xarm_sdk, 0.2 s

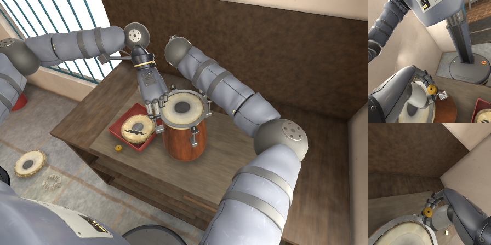R 614 -63 298, 0 0 -100, 71 -70 0, 21, tips 17 28 124, 24 63 125, 6 65 125, -10 43 56, -22 42 51. L 467 78 299, 0 0 -100, 70 72 0, 21, tips 14 -27 124, 24 -64 125, 7 -63 125, -10 -43 56, -22 -42 51. Base. Camera 143 -209 789, 53 29 -80, 43 -90 -4
right.set_servo_cartesian([613.6, -62.7, 298.3, -179.9, 0.0, 45.3])
right.set_gripper_position(185)
right.move_thumb(16.6, 27.9, 124.1)
right.move_index(24.5, 62.9, 125.1)
right.move_middle(6.5, 64.7, 124.9)
right.move_ring(-9.9, 43.1, 55.7)
right.move_little(-21.8, 42.1, 50.6)
left.set_servo_cartesian([467.2, 77.6, 298.7, -179.8, 0.0, 135.7])
left.set_gripper_position(188)
left.move_thumb(14.4, -27.5, 124.0)
left.move_index(24.3, -64.5, 125.0)
left.move_middle(6.7, -62.9, 125.3)
left.move_ring(-9.9, -43.1, 56.1)
left.move_little(-22.1, -42.0, 50.9)
base.move(0.0, 0.0, 0.0)

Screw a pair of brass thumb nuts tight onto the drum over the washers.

right.set_servo_cartesian([612.6, -62.1, 299.8, -179.9, 0.0, 54.8])
right.set_gripper_position(215)
right.move_thumb(16.2, 26.5, 124.0)
right.move_index(24.3, 64.3, 125.0)
right.move_middle(6.5, 67.1, 124.8)
right.move_ring(-10.2, 42.5, 55.9)
right.move_little(-21.3, 41.6, 50.9)
left.set_servo_cartesian([466.1, 77.9, 299.6, -179.8, 0.0, 145.2])
left.set_gripper_position(214)
left.move_thumb(14.6, -26.2, 124.0)
left.move_index(24.2, -65.8, 125.1)
left.move_middle(7.4, -64.1, 125.2)
left.move_ring(-10.1, -42.5, 55.9)
left.move_little(-21.7, -42.1, 50.9)
